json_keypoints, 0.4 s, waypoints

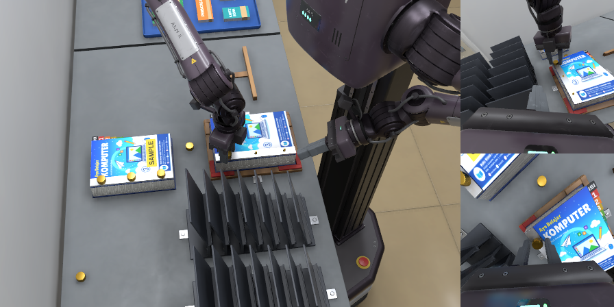R 290 -102 81, 0 0 -100, -88 -48 1, 30. L 183 56 172, 75 -43 -51, -63 -69 -35, 0. Base. Camera 774 576 1252, -34 -47 -82, -81 58 0
{"right": {"points": [290.2, -101.9, 201.1, 311.7, -90.4, 80.9, 267.7, -114.5, 81.2]}, "left": {"points": [93.7, 107.1, 233.1, 177.1, 48.6, 168.9, 189.8, 62.4, 176.0]}, "base": [0.0, 0.0, 0.000]}

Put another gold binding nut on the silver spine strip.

{"right": {"points": [289.9, -102.6, 201.8, 294.6, -77.9, 81.8, 284.9, -127.2, 81.8]}, "left": {"points": [93.7, 107.1, 233.1, 177.1, 48.7, 168.9, 189.8, 62.5, 176.0]}}
